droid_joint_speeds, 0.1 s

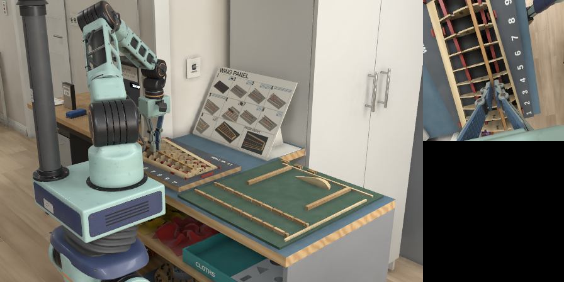R joints -68 51 -35 87 36 53 -69, 427 409 64, 0 4 -100, -100 -1 0, 7. Torso joints 430. Base. Camera -592 -1081 701, 62 72 -33, 76 -65 -1

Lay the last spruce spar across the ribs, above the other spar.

[0.00, 0.00, 0.00, 0.00, 0.00, 0.00, 0.00, 0.84, 0.000, 0.000, 0.000, 0.00]
